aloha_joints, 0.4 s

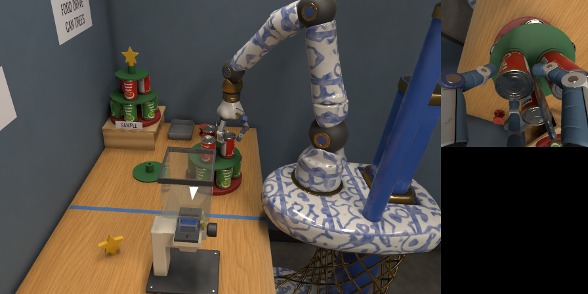R joints 33 12 -2 127 1 41 -36, 342 -201 187, 1 0 -100, 100 -1 1, 58, tips 0 -37 146, 32 19 146, -32 18 146. Torso joints 574. Base. Camera 375 856 797, -1 -85 -53, -100 -2 5
[0.581, 0.203, -0.042, 2.216, 0.014, 0.716, -0.624, 0.41, 0.000, -0.037, 0.146, 0.032, 0.019, 0.146, -0.032, 0.018, 0.146, 0.574, 0.000, 0.000, 0.000]

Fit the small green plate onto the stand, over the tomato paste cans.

[0.562, 0.103, -0.040, 2.076, 0.005, 0.955, -0.587, 0.34, 0.000, -0.032, 0.146, 0.028, 0.017, 0.146, -0.028, 0.016, 0.146, 0.574, 0.000, 0.000, 0.000]
